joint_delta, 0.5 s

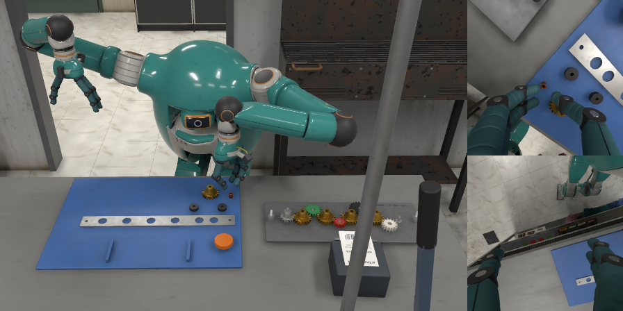R joints 138 111 -72 131 128 -108 -33, 301 -319 211, 0 0 -100, 0 100 0, 126, tips 0 -75 146, 12 74 147, -12 74 147. L joints 95 73 -49 131 -79 101 45, 383 186 65, 0 0 -100, 81 -59 0, 17, tips 0 18 146, 12 -17 147, -12 -17 147. Torso joints 388. Base. Camera 1438 471 902, -80 -21 -56, -25 97 0

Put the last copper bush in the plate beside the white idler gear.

Ri500500500m500500500 L457495479511447473491499t500500500i500500500m500500500 B500500500
